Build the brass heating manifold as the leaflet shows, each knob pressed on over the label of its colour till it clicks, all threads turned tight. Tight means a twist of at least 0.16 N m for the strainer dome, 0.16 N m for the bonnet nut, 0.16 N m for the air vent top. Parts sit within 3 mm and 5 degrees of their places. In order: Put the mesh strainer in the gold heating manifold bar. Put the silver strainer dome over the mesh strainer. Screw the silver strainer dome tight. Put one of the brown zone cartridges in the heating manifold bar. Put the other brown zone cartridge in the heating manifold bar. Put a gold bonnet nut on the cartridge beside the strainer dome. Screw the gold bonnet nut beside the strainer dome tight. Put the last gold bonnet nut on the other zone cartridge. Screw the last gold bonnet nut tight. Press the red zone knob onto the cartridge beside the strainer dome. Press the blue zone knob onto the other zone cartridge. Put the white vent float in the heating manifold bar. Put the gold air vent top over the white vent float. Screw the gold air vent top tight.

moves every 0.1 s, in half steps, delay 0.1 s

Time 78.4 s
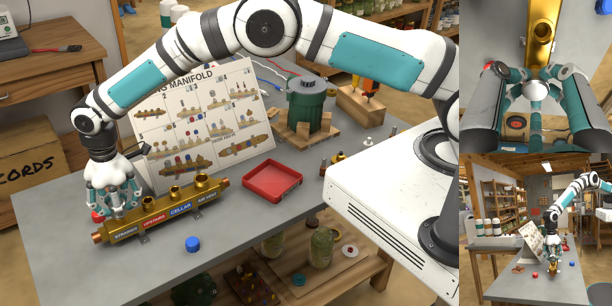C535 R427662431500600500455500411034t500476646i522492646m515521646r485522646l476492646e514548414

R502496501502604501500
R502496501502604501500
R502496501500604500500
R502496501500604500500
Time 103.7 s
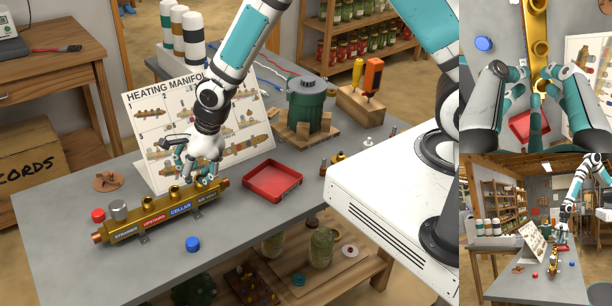C535 R478654453472595513540499592035t500473646i523492646m514520647r485521646l477493647e546509420

R602500541513474490500t500501500m499499500
R602500541511474490500
R602498542510474487500t500502500i502499500m501501500l499500500
R603498545506474485500t500501500m501501500
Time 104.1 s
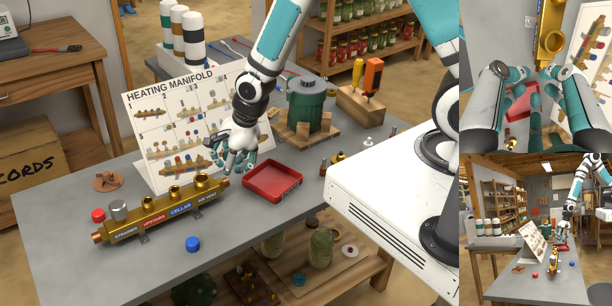C535 R500654462477596516521489597034t500474646i522493647m514519646r485520646l477492647e555505424

R603500545505474485500
R601500544503474484500
R602500542502474481500
R602500542499474482500
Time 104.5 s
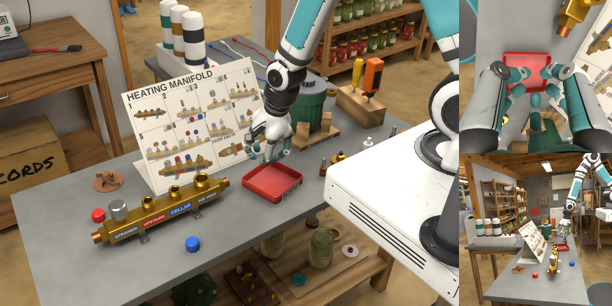C535 R521655471485598515500485599034t500475646i524492647m515520647r485520646l477492647e563502429

R603500543497472481500
R603500545495472482500
R603500545492472483500
R601502544490472487500
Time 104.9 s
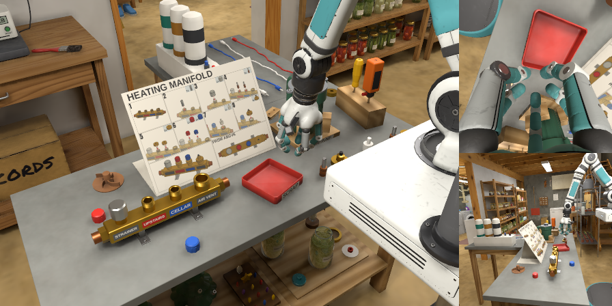C535 R543655480494600508478491597034t500475646i524492647m515520647r485520646l477492647e572502435

R601504544490472489500
R584514537491474492500
R558528523494478493500
R530526511497484497500
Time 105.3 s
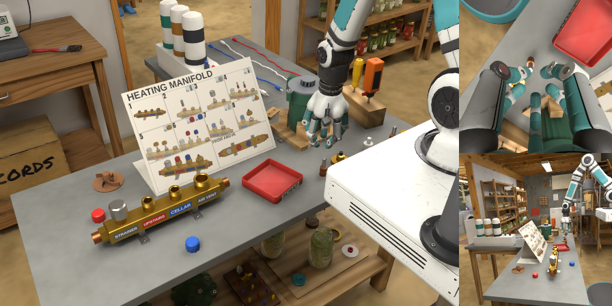C535 R561659487499600501460499592034t500475646i524492647m515520647r485520646l477492647e578505443

R511512505
hold
hold
R500524500501500498500
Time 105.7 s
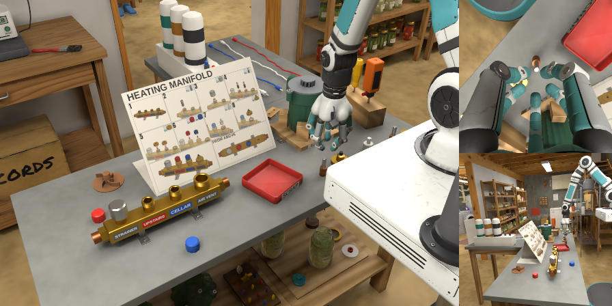C535 R562660488500600500457500590034t500475646i524492647m515520647r485520646l477492647e578506445

R500548500499500497500
R499554502
R500548500
R503542499
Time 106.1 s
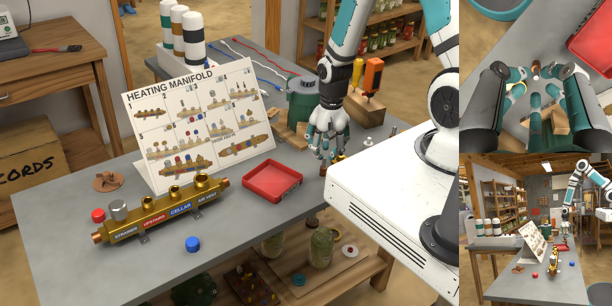C535 R562671488501600499457501590034t500475646i524492647m515520647r485520646l477492647e575514453

R503536499
R503520499
R501506498
hold
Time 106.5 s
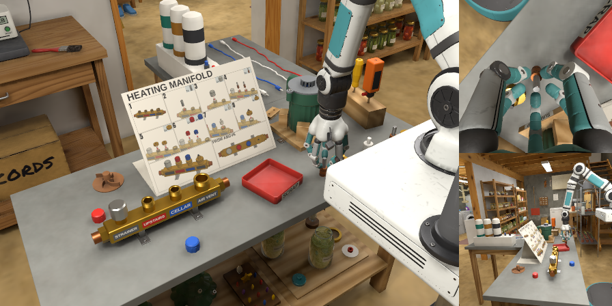C535 R562676488501600500457501590034t500475646i524492647m515520647r485520646l477492647e573517457

Rt500501500i498501500m499499500r500499500l502501500
Rt500505500i495502500m497496500r502496500l505502500
hold
Rt500505500i495502500m497496500r503496500l505502500
Rt500505500i495502500m497496500r503496500l505502500
Rt500505500i495501500m497496500r503496500l505501500
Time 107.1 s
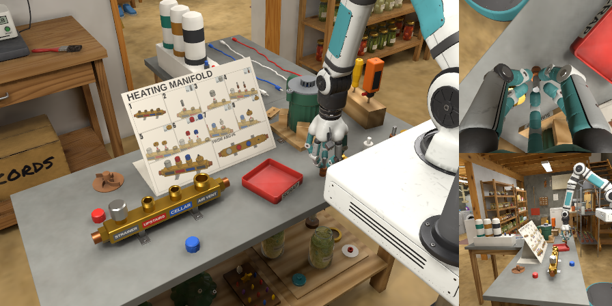C535 R562676488501600500457501590024t500480646i519494647m512516647r488516646l482494647e573517457

Rt500505500i495501500m497496500r503496500l505501500
Rt500505500i495502500m497496500r503496500l506502500
Rt500505500i495502500m497495500r503496500l506502500
Rt500505500i494502500m497495500r503496500l506502500
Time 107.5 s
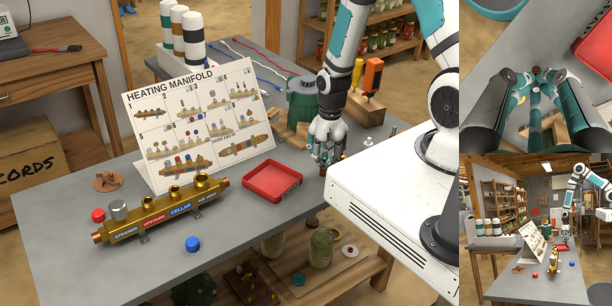C535 R562676488501600500457501590013t500486647i514496647m509512647r491512647l487496647e573517457

Rt500505500i494502499m499499499r503496500l502501499
Rt500501499i497501498m498497498r502498499l504501498
Rt500507495i489504492m492490492r507491493l513504492
Rt500513491i481506486m487482486r512483486l521507486
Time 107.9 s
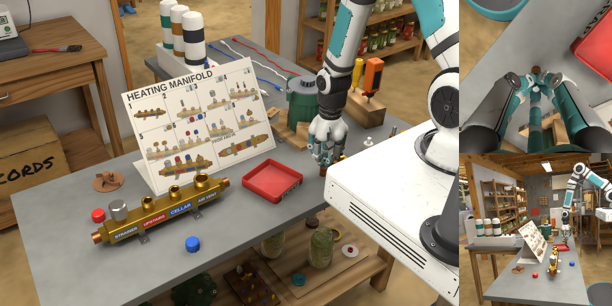C535 R562676488501600500457501590010t500489647i512497648m508511647r492511648l488496648e573517457

Rt500517489i476508482m484479482r515480482l526509481
Ri477507483m485479483r514481483
hold
Rr514482484l524508482
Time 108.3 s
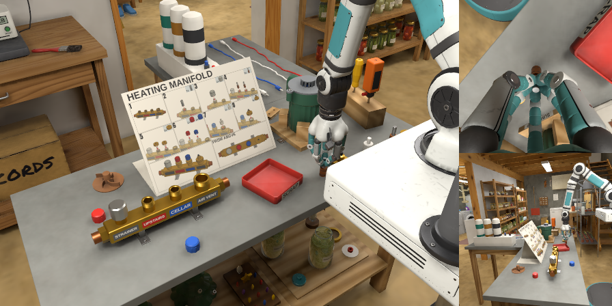C535 R562676488501600500457501590007t500490646i510497646m507509646r493509646l490497647e573517457

hold
R503492499
R503464499504496502500
R499432497505490502500
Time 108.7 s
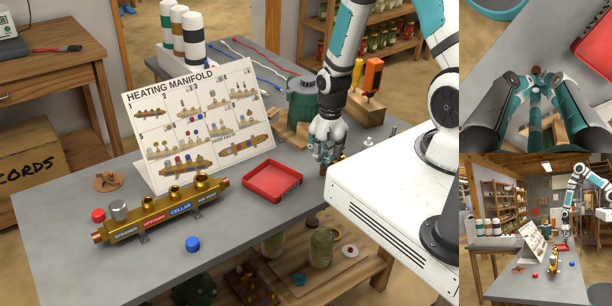C535 R562673488500600501456500590007t500490646i510497646m507509646r493509646l490497647e574515455

R488408493509482504500
R473404486512478503500
R444426473513476506500
R418456464512474507500
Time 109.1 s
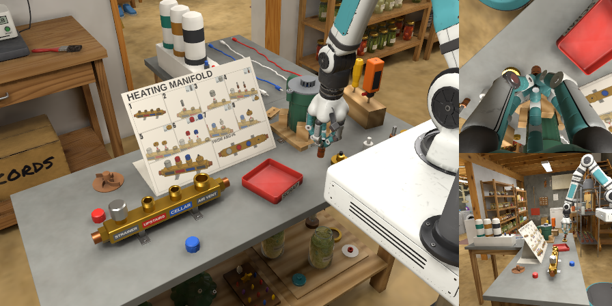C535 R555655485497600509443491582007t500490646i510497646m507509646r493509646l490497647e577502438

R402476459512474507500
R398486458512474507500
R399490456511474509500
R401488457510474511500i478508484m486480484l525507482
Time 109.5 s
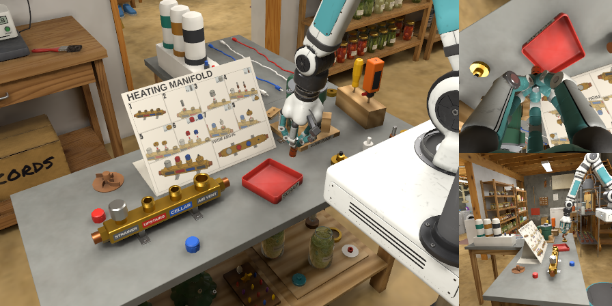C535 R533652477489598517429481568007t500490646i510497646m507509646r493509646l490497647e570500429

R400488458508474512500
R398488458506474511500
R398488458505474509500
R398488458505474509500
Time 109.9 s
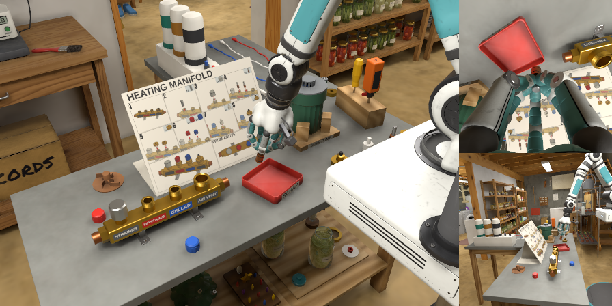C535 R511649468479596519419472551007t500490646i510497646m507509646r493509646l490497647e563501424

R399488456504476506500
R398488458503476503500
R398488458500474500500
R398488458496474494500
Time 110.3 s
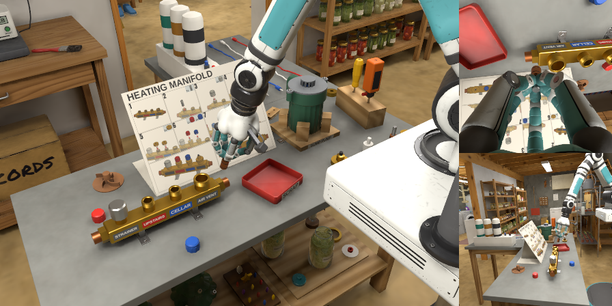C535 R488647459474595516411470535007t500490646i510497646m507509646r493509646l490497647e555503420

R398486459494474489500
R398486459493474486500
R398486459493476482500
R398486459492476479500
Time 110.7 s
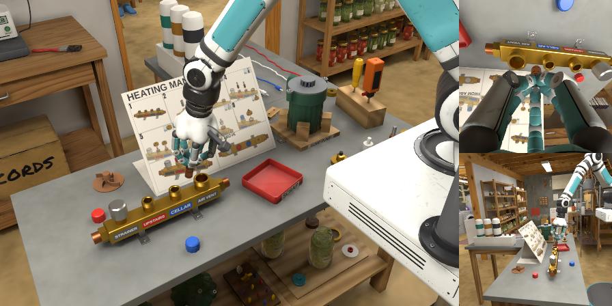C535 R465645450483598508403482518007t500490646i510497646m507509646r493509646l490497647e543511418

R401488461493474477500
R407492463492476479500
R430502471494480484500
R454510480496484489500
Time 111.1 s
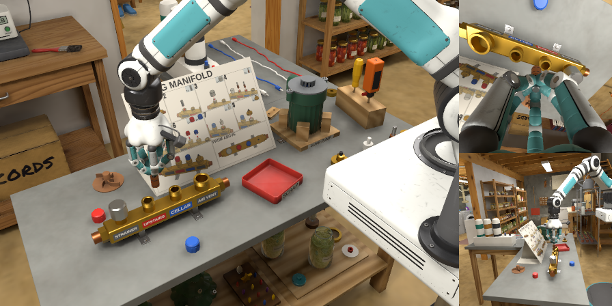C535 R446644442499600501400499502007t500490646i510497646m507509646r493509646l490497647e528524417

R478506490
R496500498500498500500
hold
hold
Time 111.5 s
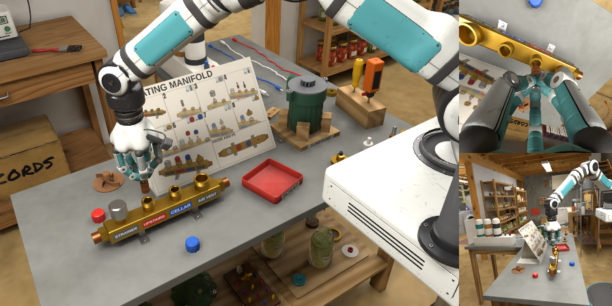C535 R443645441501600500400501498007t500490646i510497646m507509646r493509646l490497647e526528417

hold
hold
R503516499501500503500
R503536499
R503536499
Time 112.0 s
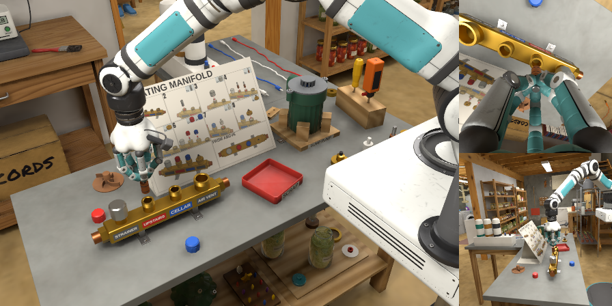C535 R443648441500600500400500498007t500490646i510497646m507509646r493509646l490497647e525530417

R503526499
R503524499
R504526500
R503528499
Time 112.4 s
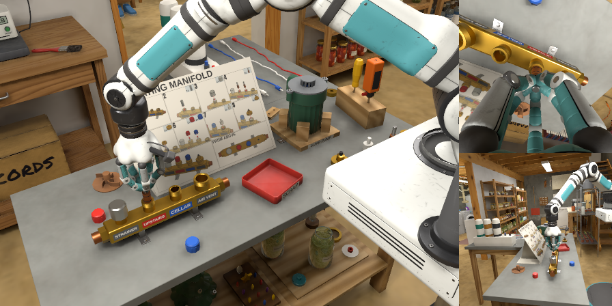C535 R443655441500600500400500498007t500490646i510497646m507509646r493509646l490497647e523533418

R503528499
R503518499
hold
hold
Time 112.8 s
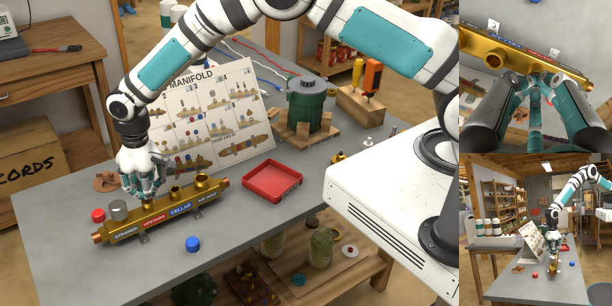C535 R443660441500600500400500498007t500490646i510497646m507509646r493509646l490497647e521535418

hold
Rt500512493i483506490m489485489r511486489l520505487
Rt500504498i494502497m496495497r504495497l507502496
Rt500499500i501500500m500501500r500501500l499500500
hold
Rt500499499m500500499r500500499
Ri501500499m500500499r500500499l500500499
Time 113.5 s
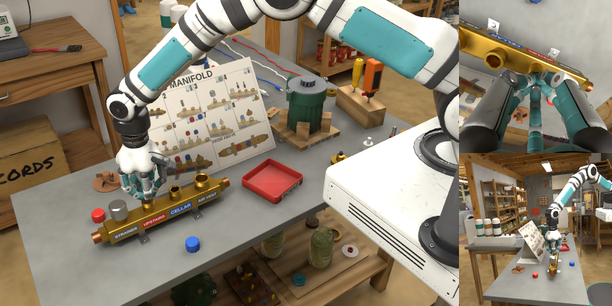C535 R443660441500600500400500498011t500488646i512496647m508511647r492511647l488496648e521535418

Rt500497499i502499499m502502499r498502499l498499499
Rt500493500i507498499m504505500r496506500l492497499
Rt500491501i508497500m506507500r494508500l490496499
Rt500494501i506498501m503505501r497505501l493498500
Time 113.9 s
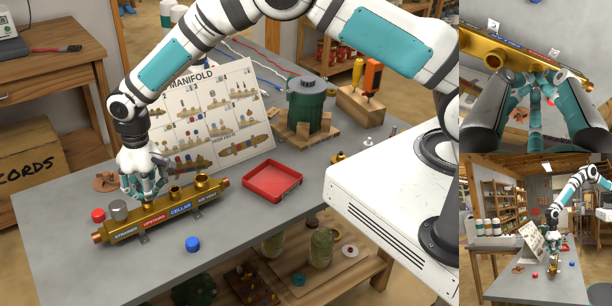C535 R443660441500600500400500498021t500482646i517495646m511515646r489515646l483494646e521535418

Rr499502501
Rm499500500l500500501
hold
Rm500499500
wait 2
R507468503499498502500
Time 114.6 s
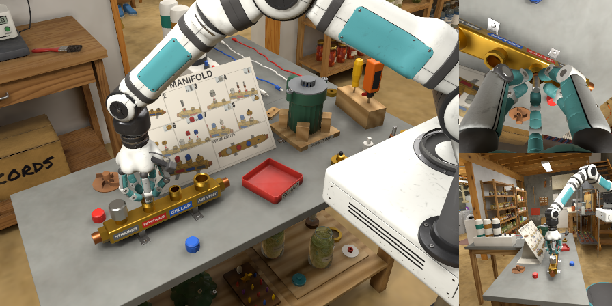C535 R443660441500600500400500498026t500479646i520493647m513517647r488517647l480494647e521535418

R518440508501498503500t500498500i501499500m501501500r499501500l499499500
R551448523504494506500t500496500i504499500m502503500r498503500l496499500
R586476538504488511500
R601490544504484511500
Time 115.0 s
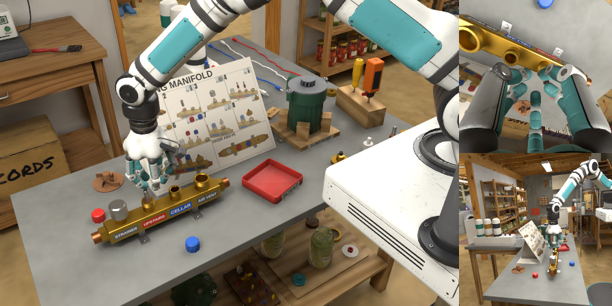C535 R453652446495600502400495492032t500476646i523493647m514519647r486519647l478493647e530523419

R602494547506484511500
R600498546509486510500
R601498544509486508500
R601496544509486508500
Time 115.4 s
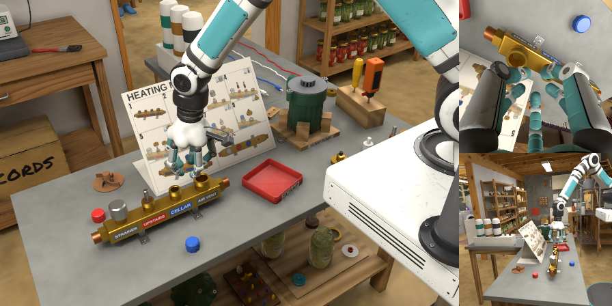C535 R474651456487599506403488481034t500475646i524492647m515520647r486520647l476492647e543512423

R603496545512486507500
R602496547515486506500
R600496546513486506500
R601496544512486503500
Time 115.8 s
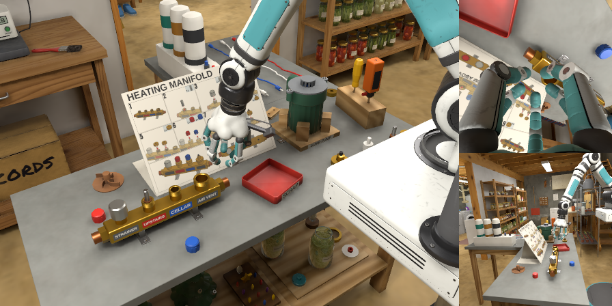C535 R495651466480597513406485469034t500475646i524492647m515520647r486520647l476492647e555505425

R601496544513486499500
R600496546512486497500
R600498546511488494500
R600498546510488491500
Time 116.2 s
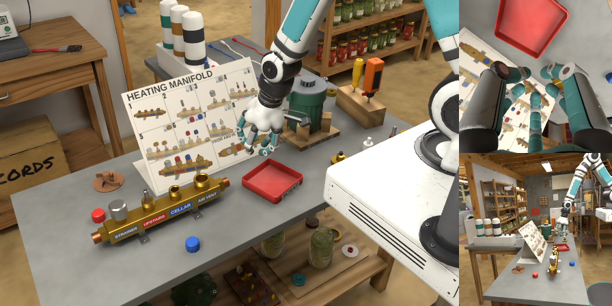C535 R517650476480596520410489459034t500475646i524492647m515520647r486520647l476492647e565501428

R600498546508486491500
R601496549507486490500
R603496550507488488500
R604496548507488488500
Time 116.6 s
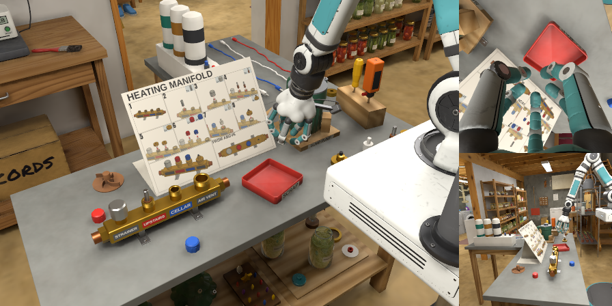C535 R538650486485596523414498450034t500475646i524492647m515520647r486520647l476492647e574500431

R602496547506486487500
R601496549503486488500
R601498549501488487500
R601498549499488487500
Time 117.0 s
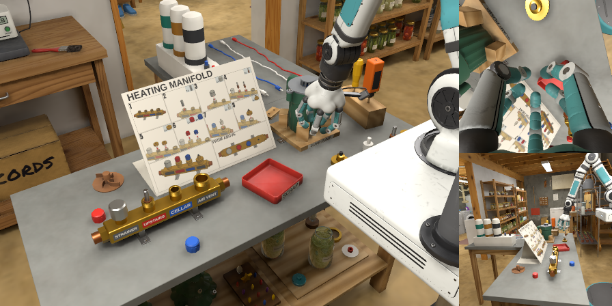C535 R559649496490596524419507441034t500475646i524492647m515520647r486520647l476492647e582500435

R601496549499486487500
R602496547497486488500
R602496547494486489500
R599498548492486488500
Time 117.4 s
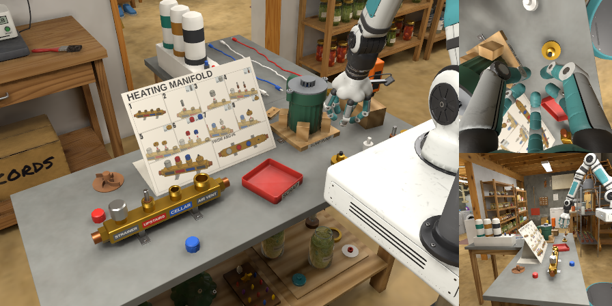C535 R581649507496598521427511433034t500475646i524492647m515520647r486520647l476492647e590501440

R599496548491486490500
R599496548491486492500
R599496548492486494500
R598500545492486494500
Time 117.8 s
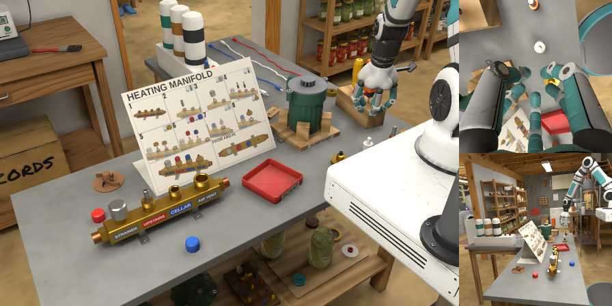C535 R602649517500599514435510424034t500475646i524492647m515520647r486520647l476492647e599505447

R596504544491486496500
R592518545488484497500
R582536538486482498500
R549552522487486499500
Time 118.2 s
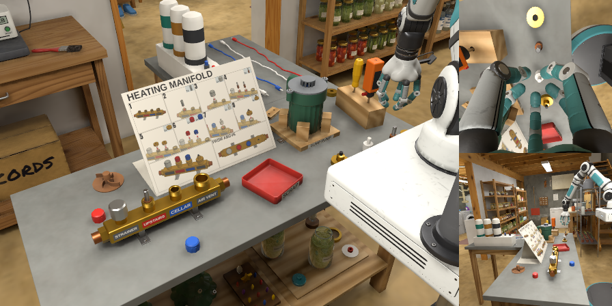C535 R622653526500600504445504416034t500475646i524492647m515520647r486520647l476492647e608514457

R516554507491490500500
R498534499
R497510497
hold
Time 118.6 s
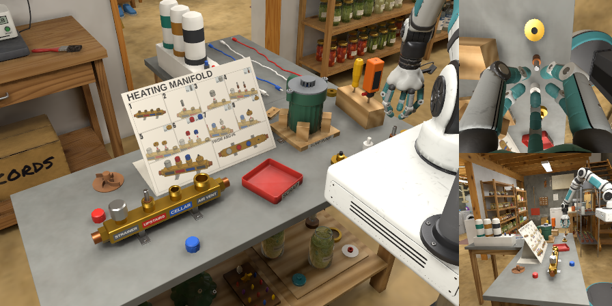C535 R624661527499600500449500414034t500475646i524492647m515520647r486520647l476492647e610521462

hold
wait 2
R498498499
R496496498
hold
